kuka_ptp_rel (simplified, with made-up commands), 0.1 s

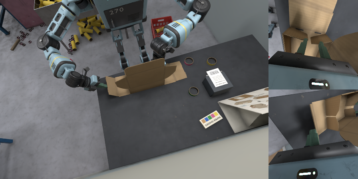R joints 77 56 -64 89 105 -69 23, 512 -263 872, 1 60 -80, 2 80 60, 0. L joints 99 28 -87 96 70 -84 -22, 522 103 881, 14 -1 -99, 99 -1 14, 40. Torso joints 443. Base. Camera 985 -79 1692, -43 -1 -90, 25 96 -12

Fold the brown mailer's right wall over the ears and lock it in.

R: PTP_REL {A1 -0.68, A2 -0.70, A3 -0.02, A4 -0.56, A5 0.09, A6 0.68, A7 -0.56}
R: GRIP(4.6)
L: PTP_REL {A1 -0.02, A2 -0.01, A3 0.02, A4 -0.09, A5 0.05, A6 0.04, A7 -0.07}
L: GRIP(36.9)
